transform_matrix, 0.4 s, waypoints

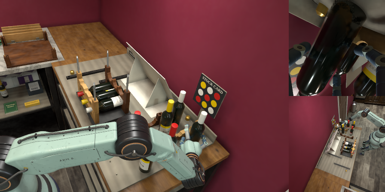R 710 -45 102, 63 75 -18, -76 64 0, 86, tips 0 -62 147, 40 23 148, -39 23 148. Base. Camera 127 -448 868, 44 62 -65, 86 -49 11
matrix: -0.117 -0.764 0.634 0.710 -0.132 0.645 0.753 -0.045 -0.984 0.004 -0.176 0.102; gripper: 0.086; thumb: 0.000 -0.062 0.147; index: 0.040 0.023 0.148; middle: -0.039 0.023 0.148
base: 0.000 0.000 0.000

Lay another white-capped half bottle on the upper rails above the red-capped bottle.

gripper: 0.053; index: 0.016 0.009 0.147; middle: -0.017 0.010 0.147
